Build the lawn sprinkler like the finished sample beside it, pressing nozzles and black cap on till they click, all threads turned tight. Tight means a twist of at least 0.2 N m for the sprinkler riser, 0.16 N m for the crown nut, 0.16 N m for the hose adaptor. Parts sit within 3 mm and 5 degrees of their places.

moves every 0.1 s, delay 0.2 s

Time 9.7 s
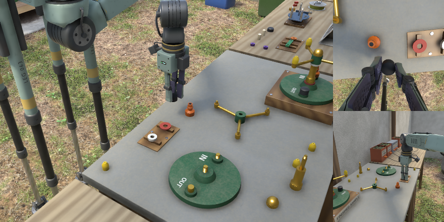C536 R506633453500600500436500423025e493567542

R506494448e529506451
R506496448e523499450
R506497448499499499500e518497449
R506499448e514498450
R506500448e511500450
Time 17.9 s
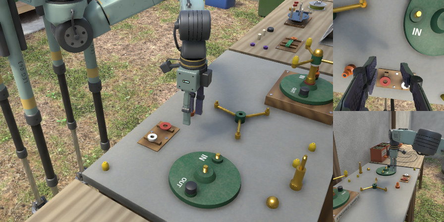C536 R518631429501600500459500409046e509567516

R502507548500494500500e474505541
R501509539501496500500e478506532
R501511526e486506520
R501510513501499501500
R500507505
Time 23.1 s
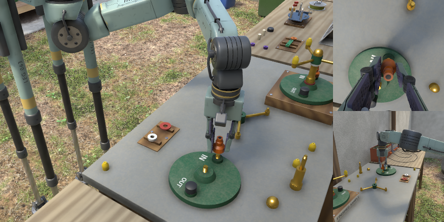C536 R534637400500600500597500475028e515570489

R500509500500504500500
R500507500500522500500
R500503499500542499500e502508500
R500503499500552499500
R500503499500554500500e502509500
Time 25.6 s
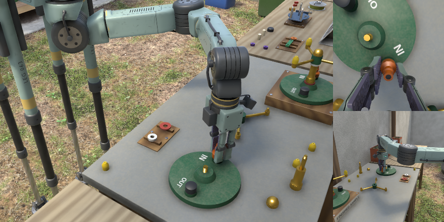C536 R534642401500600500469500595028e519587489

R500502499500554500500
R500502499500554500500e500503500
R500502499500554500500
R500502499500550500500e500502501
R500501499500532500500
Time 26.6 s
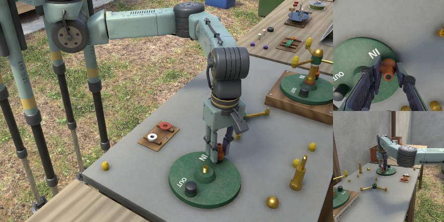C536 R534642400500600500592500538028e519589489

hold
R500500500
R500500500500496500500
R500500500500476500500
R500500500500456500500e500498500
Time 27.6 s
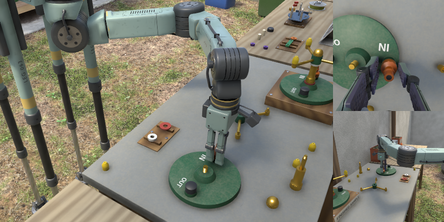C536 R534642400500600500540500592038e519588489

R500500500500444500500
R500500500499445500500e499493502
R500500500499445500500
R500499501500444500500
R499499500500444500500e500496498
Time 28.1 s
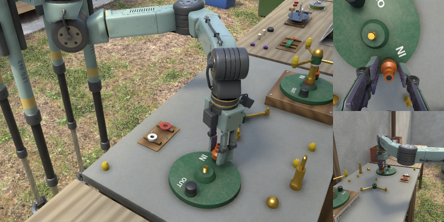C536 R534642400500600500441500581038e519586489

R499500500500444500500e499491500
R500500500500446500500
R500500500500444500500e499495501
R500500499500444500500
R500500499499445500500e499493500
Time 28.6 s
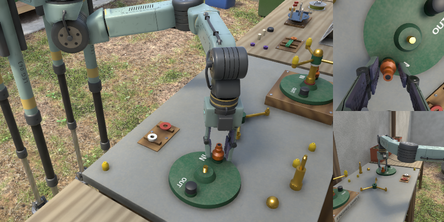C536 R534642400501600500401501489038e518583489

R500500500499445500500
R500499501500445500500e499493500
R500500500500445501500
R500500499499444500500e499493499
R500500500500448500500
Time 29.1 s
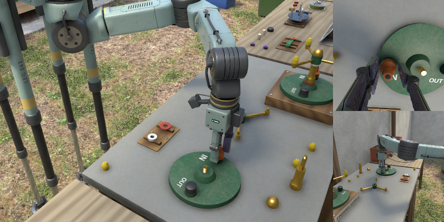C536 R534642400501600500459500409038e518580489

R500499500500467500500e498492501
hold
hold
hold
R500500500500500500462
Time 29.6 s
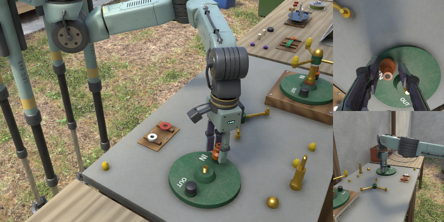C536 R534642400500600500529500404038e517577489

hold
hold
hold
hold
hold
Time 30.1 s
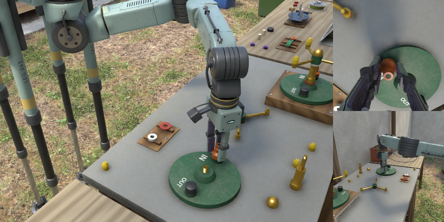C536 R534642400500600500529500404028e517577489

hold
hold
R500500499500513500500
R500500499500535500500
R500500499500550500500e501506501
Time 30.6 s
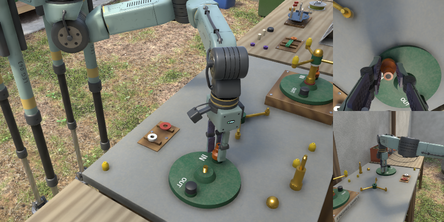C536 R534642400500600500527500404028e517577489

R500500500500555500500
R500500499500556500500e501506500
R500500499500556500500
R500500499500556500500e501507500
R500500499500556500500
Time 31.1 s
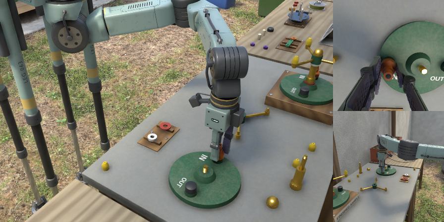C536 R534642401500600500438500422028e518580490

R500500499500556500500e501506499
R500500499500556500500
R500500499500555500500e501505498
R500500499500557500500
R500500499500556500500e500502500
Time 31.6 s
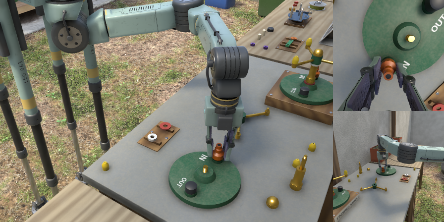C536 R534642401500600500401500515028e518584490

R500500499500555500500
R500500499500555499500e501505498
R500500499500556499500
R500500499500555500500e500502500
R500500499500555500500
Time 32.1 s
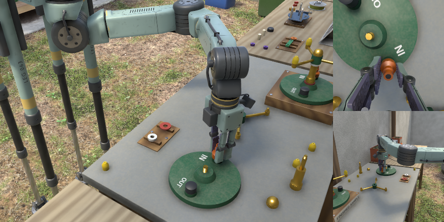C536 R534642401500600500464500593028e519587490

R500500499500554500500e500502500
R500500499500556500500
R500500499500556500500e500502500
R500500499500555500500
R500500499500542500500
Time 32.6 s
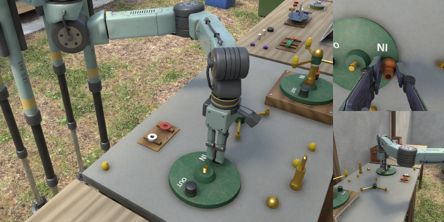C536 R534642400500600500563500578028e519589489

R500500499500520500500
hold
hold
R500500500500500500510
hold
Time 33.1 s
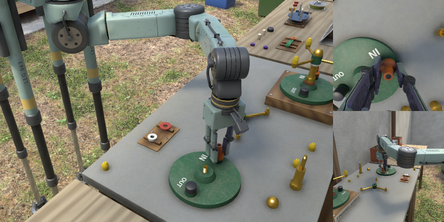C536 R534642400500600500592500538028e519590489

hold
hold
R500500500500495500500
R500500500500476500500e500496499
R500500500500456500500
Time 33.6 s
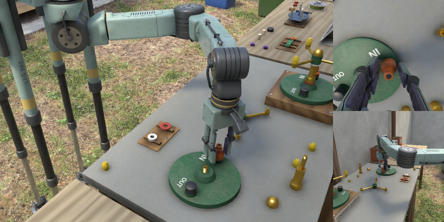C536 R534642400500600500592500539038e519590489

R500500500500446500500e500495501
R500500500500444500500
R500500501500445500500e499494502
R500501501500446500500
R500500500500444500500
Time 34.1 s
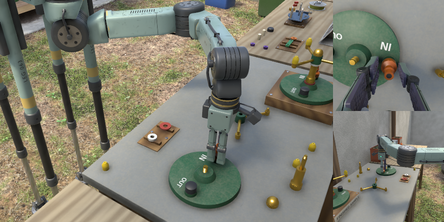C536 R534642400500600500531500595038e519588489

R500499499500445500500e500496499
R500500500500444500500
R500500500500445500500e499494502
R499501500500445500500
R500500500500445500500e499494501
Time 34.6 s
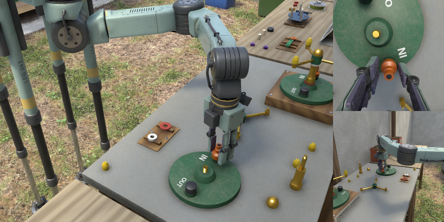C536 R534642400500600500433500574038e519587489

R500499500500444500500
R500499500500445500500e499495502
R499500500499445500500
R500500500500446500500e499494501
R500500500500445500500
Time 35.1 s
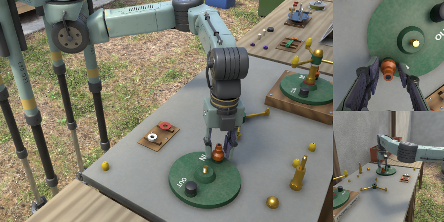C536 R534642400500600500402500478038e518584489

R500500499500445500500e499493499
R500500499499444500500
R500500500499445500500e499492500
R500500500500444500500
R500500500500448500500e499493498
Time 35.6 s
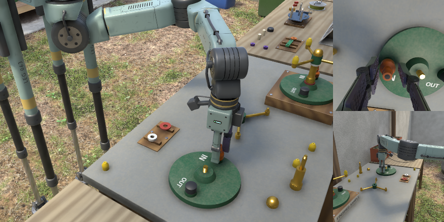C536 R534642400501600500469500405038e518581489

R500500500500468500500
hold
hold
hold
R500500500500500500462
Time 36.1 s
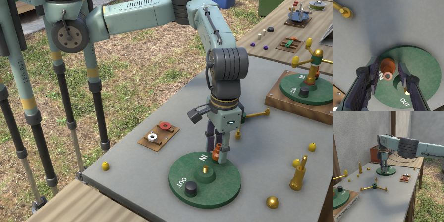C536 R534642400501600500529500404038e517578489

hold
hold
hold
hold
hold
hold
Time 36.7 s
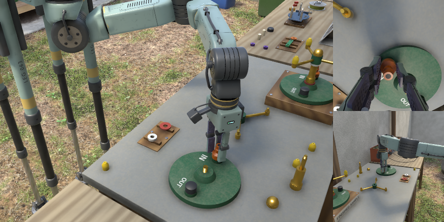C536 R534642400501600500529500404028e517578489

hold
R500500500499513500500
R500500500500535500500e501505500
R500500499500550500500e501506500
R500500499500554500500
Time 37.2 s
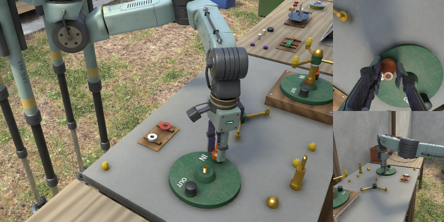C536 R534642400501600500514500401028e517578489

R500500499500556500500e501506500
R500500499500555500500
R500500499500556500500e501506499
R500500499500555500500
R500500499500556500500e501505498
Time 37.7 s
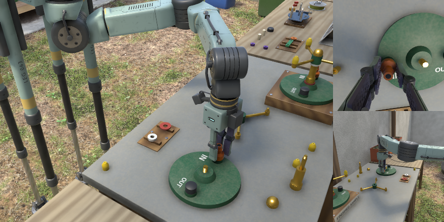C536 R534642401500600500423500437028e518582490

R500500499500556500500
R500500499500556500500e500503500
R500500499500555500500
R500500499500557500500e501505498
R500500499500556500500
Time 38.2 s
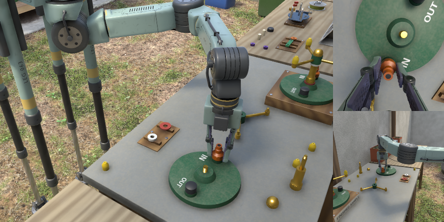C536 R534642401500600500406500535028e518585490

R500500499500556500500e500502500
R500500499500556500500
R500500499500555500500e500502500
R500500499500555500500
R500500499500555500500e500502500
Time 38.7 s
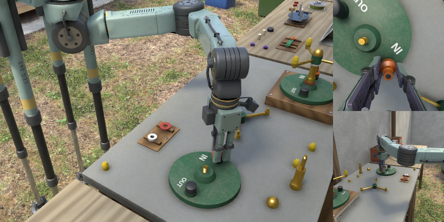C536 R534642401500600500484500599028e519588489

R500500499500555500500
R500500499500556500500e500502500
R500500499500555500500
R500500499500543499500
R500500499500520499500
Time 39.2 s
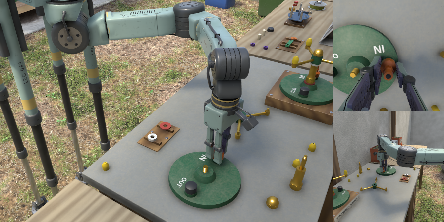C536 R534642400500600500578500563028e519589489

hold
hold
R500500500500500500510
hold
hold
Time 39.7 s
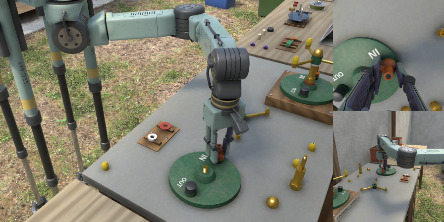C536 R534642400500600500592500538028e519590489

R500500500
R500500500500496499500
R500500500500477500500e500497500
R500500500500456500500
R500500500500447500500e500495501
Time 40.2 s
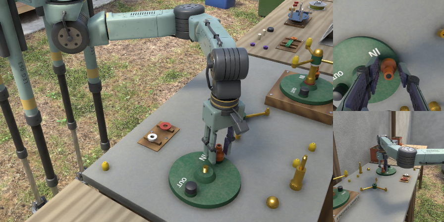C536 R534642400500600500590500544038e519590489

R500501500500446500500
R500500501500446500500e499495502
R500500501500445500500
R500499500500446500500e500497500
R500499499499446500500
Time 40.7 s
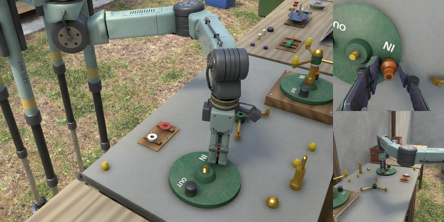C536 R534643400500600500512500599038e519588489

R499501500500445500500e500495501
R500501500500445500500
R500499500500445500500e499494500
R500500500500447500500
R500500500500447500500e499495502
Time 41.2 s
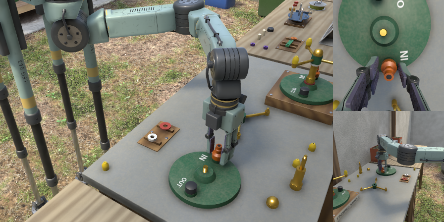C536 R534642400500600500420500561038e519586489

R499500500499445500500
R500500500500446500500e499495502
R500500500500445500500
R500500499500446500500e499493500
R500500500500446500500
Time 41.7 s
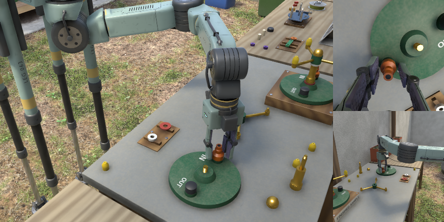C536 R534642400501600500407501464038e518584490

R500499500499446500500e499493500
R500500500499446500500
R500500500500445500500e499494499
R500500500500449500500
R500500500500469500500e499495500
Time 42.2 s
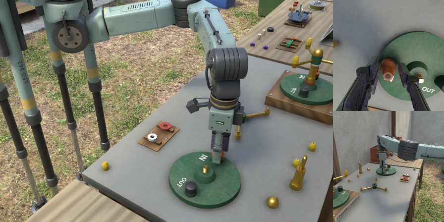C536 R534642400501600500483500401038e518581489

R500500500
hold
hold
R500500500499500500462
hold
R500500500500500500500
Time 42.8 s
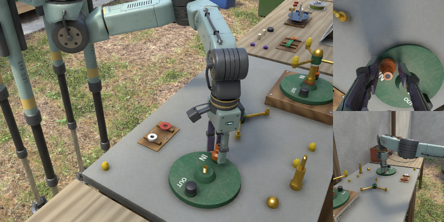C536 R534642400500600500521500402038e517579489

hold
hold
hold
hold
hold
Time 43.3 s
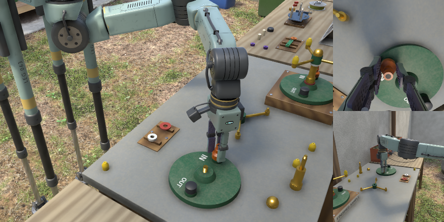C536 R534642400500600500521500402028e517579489

R500500499500504500500
R500500500500523500500
R500500500500543500500e501505499
R500500500501553500500
R500500499501555500500e501506499
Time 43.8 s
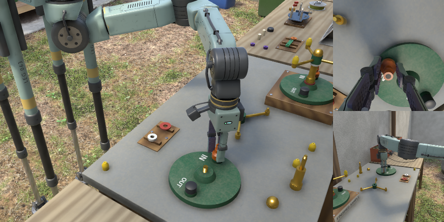C536 R534642400500600500507500400028e518580490

R500500499501555500500
R500500499501553500500e501505498
R500500499500555499500e500501500
R500500499500554499500
R500500499500555499500
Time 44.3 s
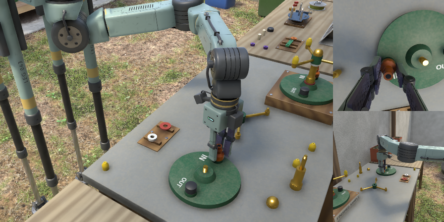C536 R534642401500600500419500442027e518583490

R500500499500555499500e501505499
R500500499500555499500
R500500499500555499500e500501500
R500500499500553499500
R500500499500554499500e500502501
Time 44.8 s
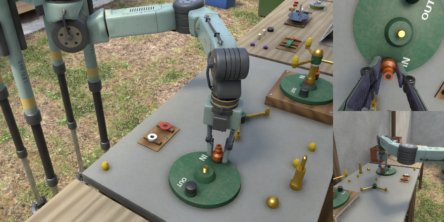C536 R534642401500600500408500540027e519586489

R500500499500555500500
R500500499500555500500e500503501
R500500499499555500500
R500500499500554500500e500502501
R500500499500554500500
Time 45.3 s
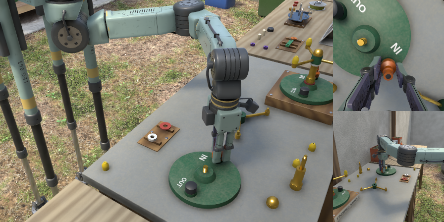C536 R534642401500600500487500599027e519588489

R500500499500555500500
R500500499500556500500e500503501
R500500499500552500500
R500500500500533500500
hold
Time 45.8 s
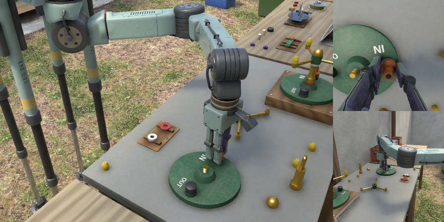C536 R534642400500600500577500563029e519590489

hold
hold
R500500499500501500520
hold
hold
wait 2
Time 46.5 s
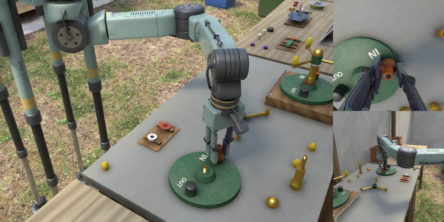C536 R534642400500600500592500540028e519590489

hold
hold
hold
R500495501
R500487501
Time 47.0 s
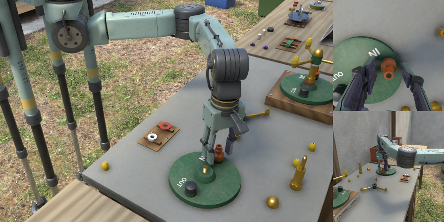C536 R534642400500600500592500539048e519590489

R498477502500499500500e499486500
R496469504500495500500e498481502
R491469510500491500500e497481510
R483478517500489500500
R475488525500486500500
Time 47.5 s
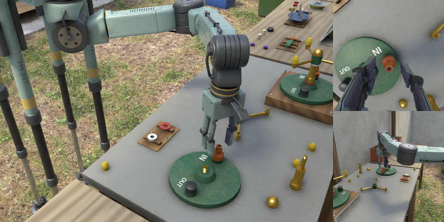C536 R533633401501600500591500542048e518585489

R469500532500483501500e495500533
R466508536500480501500e493502538
R466514536500479501500e491502537
R466518535500479501500
R467520534500480501500
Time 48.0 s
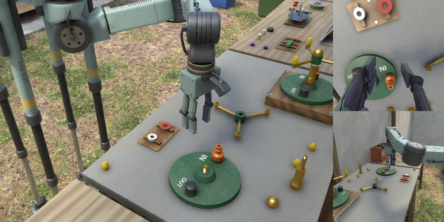C536 R519628416501600499575500566048e516582505

R470520531501483501500e489506531
R473519527501486501500
R481515519500491501500
R489513511500496501500
R495510504
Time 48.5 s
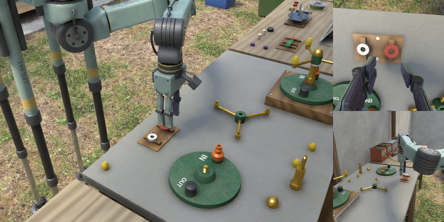C536 R503638433501600500549500587048e510585523

R499504501
hold
hold
hold
R501506500
R501511500
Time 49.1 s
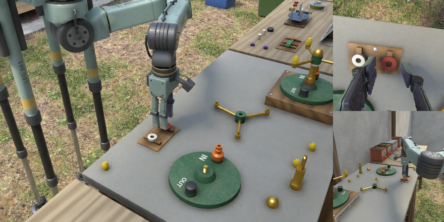C536 R500642436500600500545500589048e509588526

R501511500
R500509500
hold
R500502500
hold
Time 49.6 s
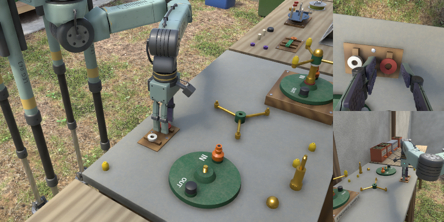C536 R500647436500600500546500589048e509590526

hold
R500499500500499500460
R500499500500499500460
R500500500500500500460
R500500500500500500460
R500500500500500500465
